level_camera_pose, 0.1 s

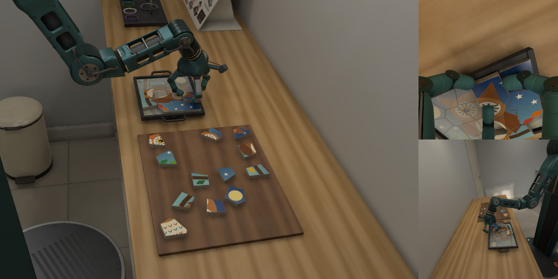R -3 783 1176, -3 100 -3, -66 -4 -75, 45, tips 0 -31 137, 26 15 138, -27 16 137. Base. Camera 809, 4 63 78, 100 -7 0
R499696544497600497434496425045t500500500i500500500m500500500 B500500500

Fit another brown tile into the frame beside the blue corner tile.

R500696544495600494434492425031t500505498i495496498m506494497
